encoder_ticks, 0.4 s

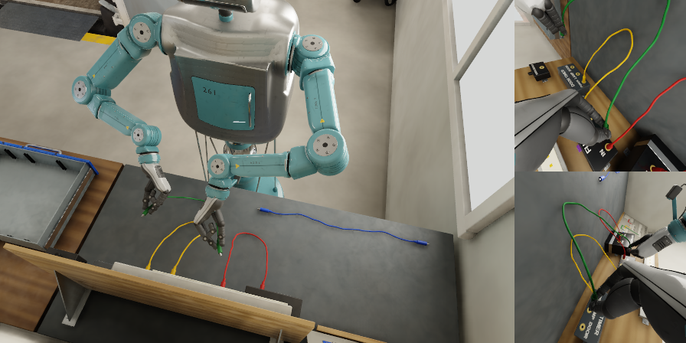R joints 34 48 -63 127 -1 -55 -9, 463 -156 974, 75 -30 -59, 33 94 -5, 0, tips 15 37 125, 16 59 127, 7 45 64. L joints 88 23 -109 108 25 -73 13, 533 96 1011, 64 56 -53, -44 83 34, 0, tips 15 -39 125, 16 -60 127, 6 -45 63. Torso joints 392. Base. Camera 840 281 1947, -51 -12 -85, -24 97 0
2431,2597,1331,3492,2036,1424,1950,0,15,37,125,16,59,127,7,45,64,3054,2315,812,3271,2332,1217,2199,0,15,-39,125,16,-60,127,6,-45,63,392,0,0,2048

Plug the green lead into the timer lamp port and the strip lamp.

2618,2611,1202,3255,2313,1750,1738,0,17,54,119,19,42,121,7,45,63,3106,2235,815,3112,2491,1424,1968,0,17,-56,119,18,-42,121,6,-45,63,391,0,0,2048
